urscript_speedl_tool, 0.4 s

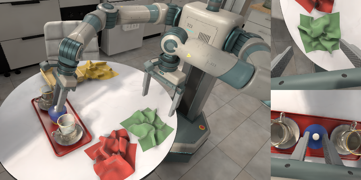R -265 585 548, -28 94 -19, -58 -1 81, 36. L 140 493 518, -1 100 1, -68 -1 73, 128. Camera 1409, 7 64 76, 99 -11 0

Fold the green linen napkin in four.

speedl(in_tool([-0.064, -0.005, -0.110, -0.05, -0.08, 0.23]), a=5) # right
rq_move(184) # right
speedl(in_tool([-0.025, -0.043, 0.015, 0.00, -0.01, 0.44]), a=5) # left
rq_move(16) # left
